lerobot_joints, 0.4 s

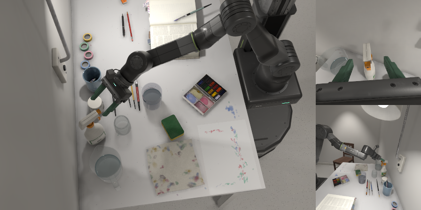R joints 87 43 70 -118 -25 -75, 210 -755 249, 41 -74 -54, -88 -48 0, 70. Torso joints 331. Camera 758 -598 1470, -39 4 -92, 13 99 -1
{"j1.pos": 87.1, "j2.pos": 43.1, "j3.pos": 70.5, "j4.pos": -117.6, "j5.pos": -24.6, "j6.pos": -74.8, "grip.pos": 64, "t1.pos": 330.7}

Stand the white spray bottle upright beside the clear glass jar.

{"j1.pos": 86.1, "j2.pos": 46.9, "j3.pos": 66.2, "j4.pos": -118.9, "j5.pos": -24.6, "j6.pos": -73.1, "grip.pos": 51, "t1.pos": 330.6}
